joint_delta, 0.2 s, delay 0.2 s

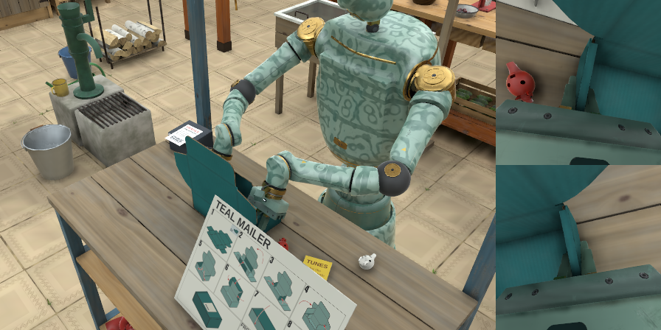R joints 61 20 -61 80 59 -90 71, 627 -116 27, 48 3 -88, 9 -100 1, 10. L joints 71 23 -80 85 65 -91 97, 603 108 27, 48 5 -88, 10 -99 0, 9. Torso joints 309. Base. Camera 1201 858 1001, -48 -63 -61, -79 61 -1

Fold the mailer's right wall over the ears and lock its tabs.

R469543503589485451575499 L494495494537486483522491 B500500500
